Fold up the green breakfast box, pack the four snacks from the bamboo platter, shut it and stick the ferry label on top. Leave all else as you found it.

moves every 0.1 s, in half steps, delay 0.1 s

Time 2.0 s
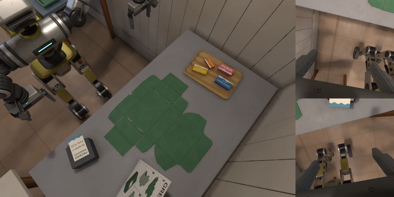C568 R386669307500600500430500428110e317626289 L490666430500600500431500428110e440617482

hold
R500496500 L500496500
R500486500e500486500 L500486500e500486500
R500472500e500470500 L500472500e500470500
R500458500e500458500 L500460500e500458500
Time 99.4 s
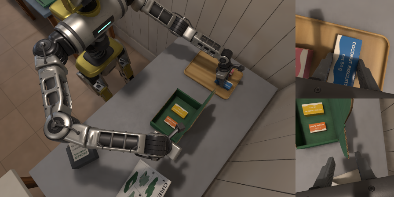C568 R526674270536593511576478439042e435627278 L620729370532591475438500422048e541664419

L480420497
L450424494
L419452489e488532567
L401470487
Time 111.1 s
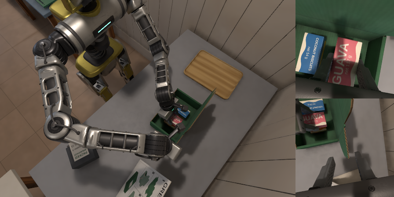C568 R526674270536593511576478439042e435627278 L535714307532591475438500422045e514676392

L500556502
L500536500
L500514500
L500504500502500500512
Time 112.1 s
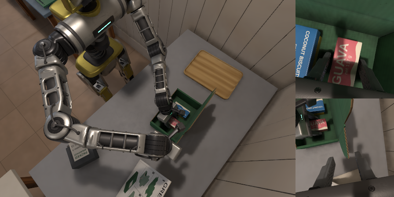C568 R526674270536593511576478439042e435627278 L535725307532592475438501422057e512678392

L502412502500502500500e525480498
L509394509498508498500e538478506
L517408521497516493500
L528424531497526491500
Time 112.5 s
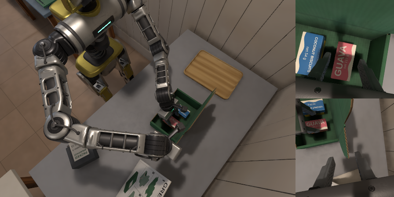C568 R526675270536593511576478439042e435627278 L536708308532591473435501424057e519675394

L534438540496532489497
L536446542496534487500
L534452544496534485500
L536452542496534485500
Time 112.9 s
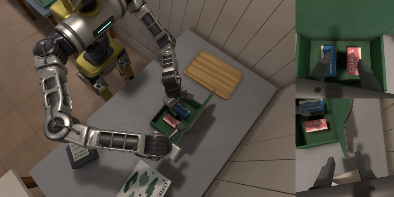C568 R526674270536593511576478439042e435627278 L543693318533586461417506444054e528674405

L536452542496536487500
L534450542494536487500
L534450542494534487497
L534452544496534487497
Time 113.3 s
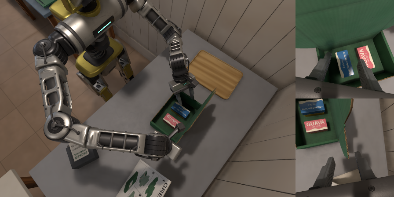C568 R526674270536593511576478439042e435627278 L550684326530582451407513464053e536671419

L534450542496534487500
L534450544496534487500
L534452544496534487500
L534452544494534487500
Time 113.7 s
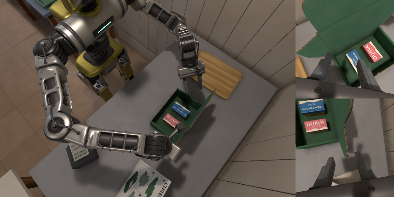C568 R526674270536593511576478439042e435627278 L557673336524578442403521488051e541666431

L532452543494534487500
L532452543496534487500
L532450543496536487497
L532452543496536487500
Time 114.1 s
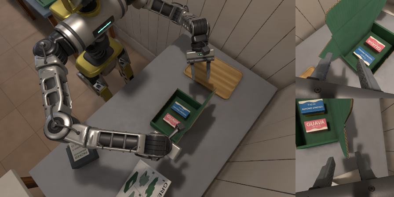C568 R526674270536593511576478439042e435627278 L563663345516574434406531512050e544660442

L534454544496534487500
L537462538496534489500
L538478530497536493500
L541514506502534500500
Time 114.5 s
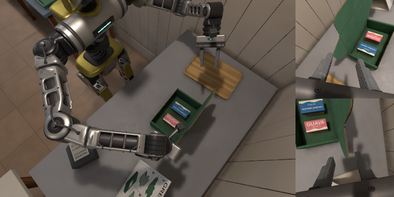C568 R526674270536593511576477439042e435627278 L570654354504571429415539535049e546656448

L545548485505530505497
L542572466508524511500
L539584458510518514500
L537586455510514514500
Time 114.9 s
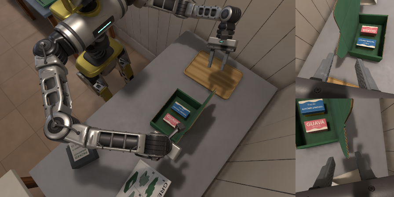C568 R526674270536593511576477439042e435627278 L580665350485573433422532553046e547655436

L535582457510512514500
L521554471507508509500
L508522489
hold
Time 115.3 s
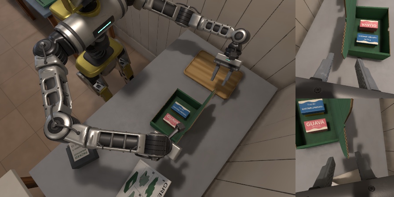C568 R526675270536593511576478439042e435627278 L585679343473574439424522561046e547653423

hold
R510526504500500500492 L493522483502498498488
R519552505500502500482 L485542467502498498479
R523562506 L480552460
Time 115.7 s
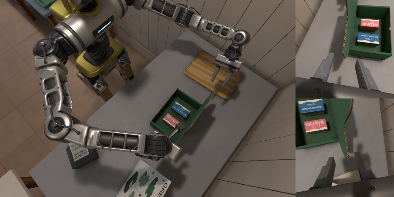C568 R527678271536593511576477439024e437629278 L584682341474575439424523561026e546655422

R521556505 L483544465
R513534506 L489528478
R506512503
hold
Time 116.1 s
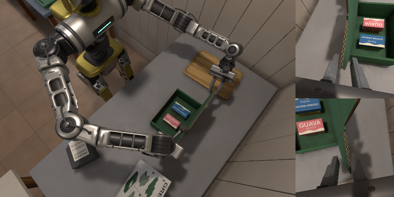C568 R531687272536593511576478439024e440633280 L582689335474575439424523560025e544657418

R500500500500500500476 L500500502500500500475
hold
hold
hold
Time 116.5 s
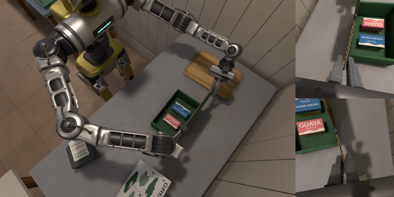C568 R531688272536593511576478439002e440633280 L582689335474575439424522560002e544657418

R498498502500502500500 L500498500500498500500
R493500507502516498500 L493500505497484504500
R486502512507530497500e472492487 L486502512495470505500
R483502518507536495500 L479502515495464507500
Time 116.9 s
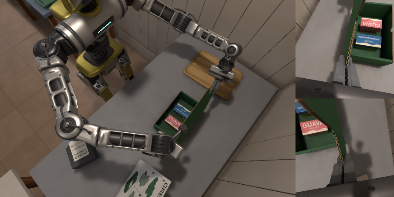C568 R530688273537592509570478432002e437633279 L581690336478574437419522554002e543662424

R483502518509538495500 L478502513495462507500
R485502516509538497500 L478502511497462508500e485528556
R487502518509538497500 L478502511497462508500e486522550
R487502518509538497500 L478502511497462508500
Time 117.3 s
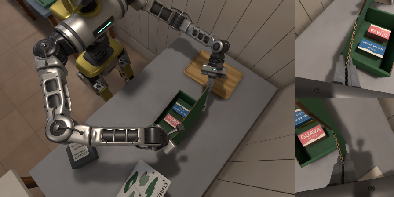C568 R527688276542591503548481415002e431631276 L576690338493571430406519528002e540668436

R487504520509538497500 L476504508497462508500
R489502519509538497500 L479502507497462508500
R491502519507538497500 L479502505497462508500
R493500519507538497500 L479502505497462508500
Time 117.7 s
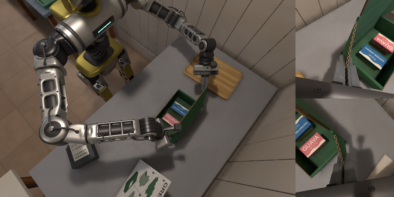C568 R524688281543590496522485404002e429631276 L571690340510569428401515500002e536673443

R495502519507538497500 L479502503497462508500
R497502518507538497500 L482502499497462506500
R500502516507538497500 L483502495497462506500
R504500515509538497500 L485500494497462508500
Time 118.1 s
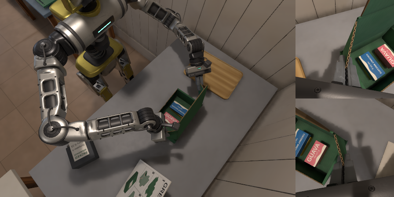C568 R523689284543589488494490401002e429632276 L567691340527567431405510472002e532678443

R506500513508538499500 L485500492497464508500
R506500513506538499500e521492505 L487500492497464506500
R506500513507538497500e525496508 L487500490497462506500
R508498513507538497500e523498508 L487498490497462506500
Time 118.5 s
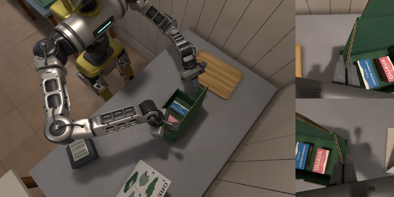C568 R524689287540590481466495406002e434631277 L564691339543567440416505446002e527684435

R508498513507538497500e531502511 L488498488497464506500
R510500512504538499500 L488500488497464506500
R510498512505536497500 L490500486497464506500
R504504513500530490500 L487504492492468499500
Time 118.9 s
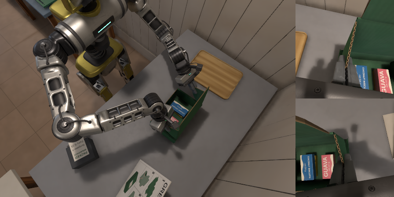C568 R526689290534590474441499419002e440632280 L562690336555568452434501425002e522686424

R498508516492524485500 L484510498487476492500
R489516519485514477500 L481516507480486483500
R481522519478506472500 L479522515478496474500
R477526519476500470500 L479526517476500472500
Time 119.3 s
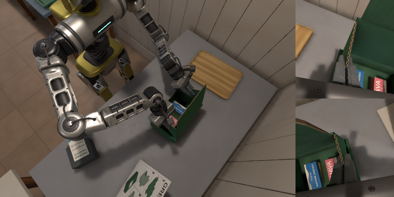C568 R524692294544581460430503429002e438636279 L558694337570554453446496416002e514692429

R479528517476500472500 L481528515476500472500
R481530515476500472500e488536502 L484530514476500472500
R484530514478500472500e493534505 L486528512478500472500
R490518511487500482500e495524503 L489518508486500484500
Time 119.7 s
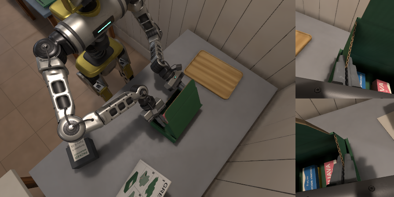C568 R520697297558564449431505428002e435643280 L555699339578532446445494417002e506696440

hold
L500500500500500500500
hold
R500500500500500500516
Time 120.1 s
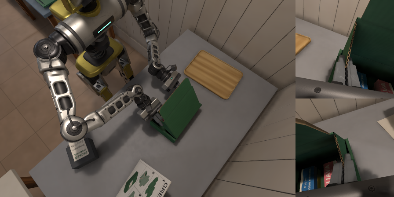C568 R519698297561559447431506428002e435645280 L554701340580526445445493417002e505696442

hold
hold
hold
R495496505
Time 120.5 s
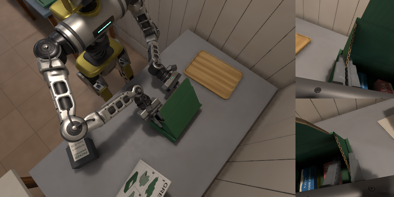C568 R519698297561559447431506428018e435645280 L554701340580526445445493417002e505696441

R472474526
R450452547498500500500
R453444553491492507500e505478497
R469452546484484514500e518470501
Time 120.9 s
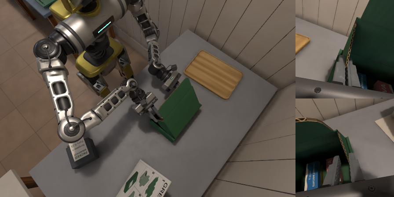C568 R511690305561559447433503426018e434642279 L553701340579526445445493417002e505696442

R487464532479482519500e526470502
R498474524477480521500e531472507
R505478519477478521500e527472506
R505480517477478521500e525470506
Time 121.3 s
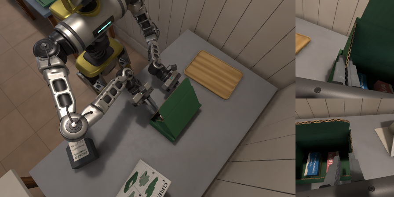C568 R510684311561558447446482418018e440636280 L553701340579526445444493417002e505696442

R506482515477478521500e525470508
R510480516477478519500e525472510
R510480516479478519500e523468510
R508484515479478521500
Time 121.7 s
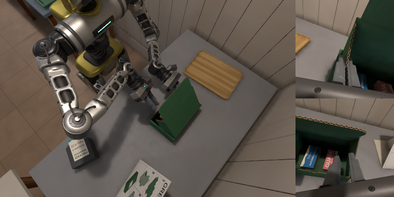C568 R511680315562558447464461415018e445630282 L554701340579526445444493417002e505696442

R507482517477478521500
R510482516477478519500
R510482516477478519500
R508482515477478521500
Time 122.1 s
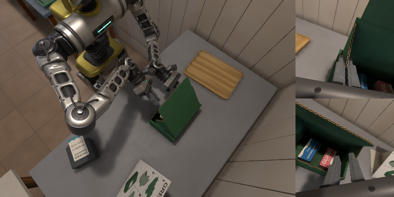C568 R513676318562557447484442420018e450624285 L554701340579526445444493417002e505696442

R508482515477478521500
R508482515479478521500
R510482516479478521500e517462519
R510482516477478519500
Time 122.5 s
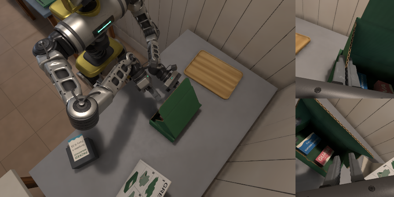C568 R515672322563558447507429430018e453616288 L554701340579526445444493417002e505696442

R508482515477478519500
R508480515479478521500
R512478514479478521500
R514478512479478519500
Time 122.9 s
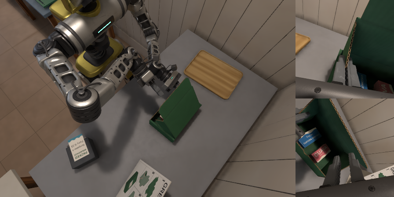C568 R517668325563558448528420447018e456609292 L554701340579526445444493417002e505696442

R521472505479478519500
R531464495483480520500
R549456473493486517500e480462499
R562462451504494515500
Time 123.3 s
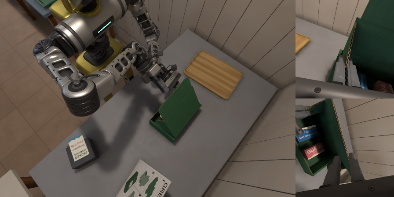C568 R524661324562560450546420461018e454602294 L554701340579526445444493417002e505696442

R566500443514498516500
R556544450517500521515
R528556476515500519500
R497548504510500512527
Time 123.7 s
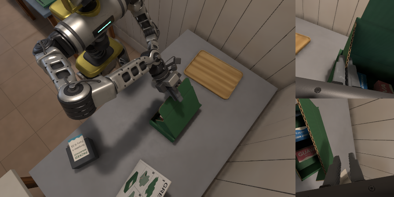C568 R535665314553573457556431454033e454606292 L554701340579526445444493417002e505696442

R481542517507500507500
R479542517507500507513
R484548512507500509500e506514501
R486554510505500509511
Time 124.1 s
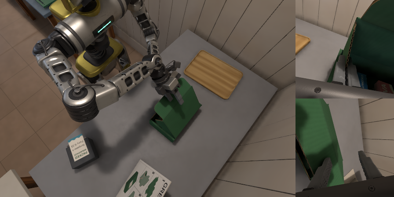C568 R532673317550577460560436451056e455609291 L553701340580524444444493417002e504696442

R496552501503500505500
R503552496
R508550489
R514546486502500502480
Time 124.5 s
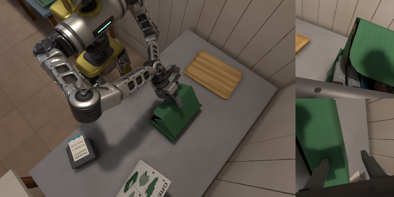C568 R533681316548578461561438450067e457614291 L553701340579525444444493417002e504696442

R521536479500500502500
R526522478
R517518484
R507516491500500500460
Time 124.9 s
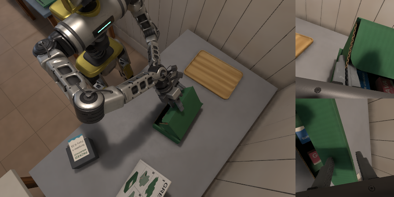C568 R537685313548579462561439450046e458617292 L555701341581526448447496415002e505697441

R503514496500500500460
R500514502500502500479
L493492495
hold
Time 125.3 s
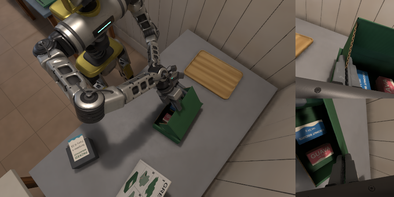C568 R537684312548578460561438452005e458616292 L555702341581525447447495416002e504697441

hold
R500510502502502500500 L496496497499502504500
R500502500 L500500500500500502515
R502500500500502498500 L500502500
hold
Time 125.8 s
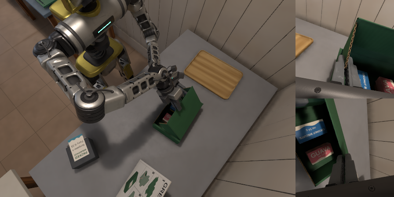C568 R537684312547579460562438452004e458616292 L555701341582525448447495415017e504697441

L498504502502500502500
L493500505
L466492521
L437482543e475502541
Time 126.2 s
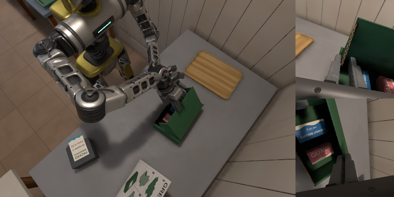C568 R537684312547579460562438452004e458616292 L552701342581526448447495415017e503697442

L421476554e468502550
R500502500503500496510 L429474554e468500548
R499518504506496501506 L475476547
R497534508509492505504 L524476540
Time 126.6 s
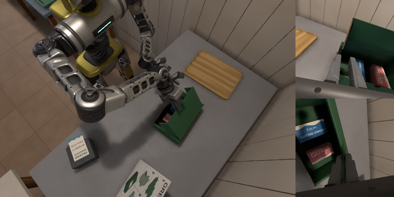C568 R537684312548579461562438452015e458616292 L538696352581527447447495415017e497697452

R494544511511490508500 L549478536
R488544512509492507506 L548480532
R480538513e502512500 L529486521
R477536515501500504504
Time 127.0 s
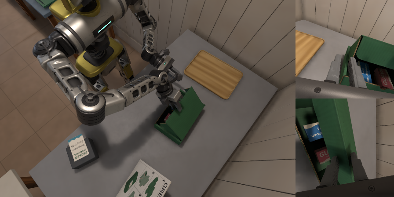C568 R536691315546583468568444452026e457620291 L547692360581526448447495415017e503693459

R480536513500500502500
R480538513500500500505
R482536511498500498500
R484538510497500495505
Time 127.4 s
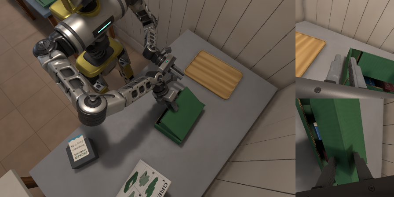C568 R532698318547583468567444452036e458623291 L547691360581526448447495415017e503693459

R484538510497500495500
R487536508496500497500
R491524505
hold
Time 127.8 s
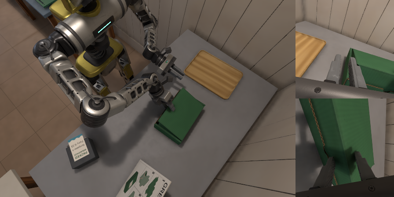C568 R529705320549580466566440454042e459628291 L547691360581526448447495415017e503693459

hold
R497516508505504507520
R494530513508506511524
R494536513507504509500
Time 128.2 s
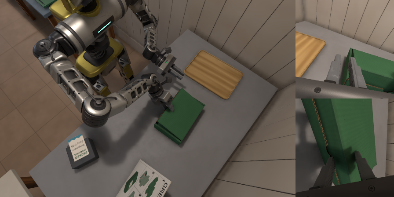C568 R528708321546582467567443452064e460630292 L547691360581526448447495415017e503693459

R493534509505502505504
R493538507505500507500e503516505
R493536505505500507500e503512505
R495524503503500505500
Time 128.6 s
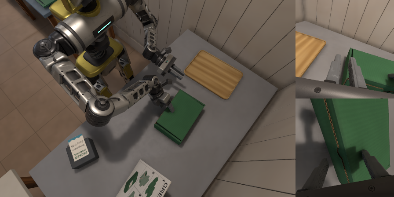C568 R527715322542585469569448449070e461633294 L547691360581526448447495415017e503693459

hold
hold
hold
R500454500 L510504489500506514500
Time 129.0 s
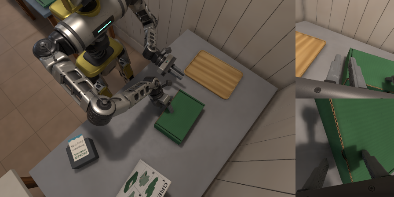C568 R526717323541586470569449448070e461634294 L547691360581526448447495415017e503693459

R494412497500500500497 L516506478502512529497
R469410481488500496500 L518504474503514533500
R435440464477500490500e462452472 L516506474503514533500e551482486
R415464450468500487500e456468469 L516506474501514533500
